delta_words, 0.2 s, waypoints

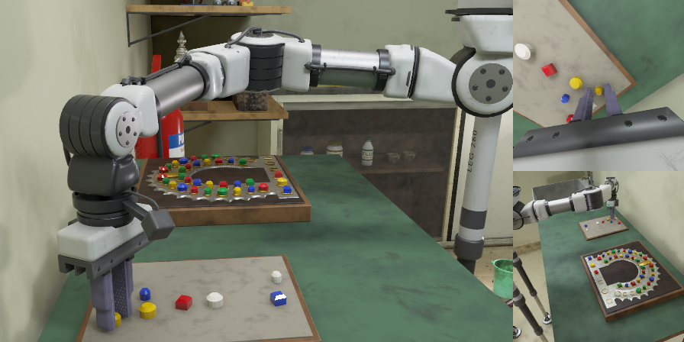R -166 333 545, 0 100 0, -40 0 -92, 21. Base. Camera 364, 0 28 96, 100 -1 0

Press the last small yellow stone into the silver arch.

R right 0 close 21 B500500500
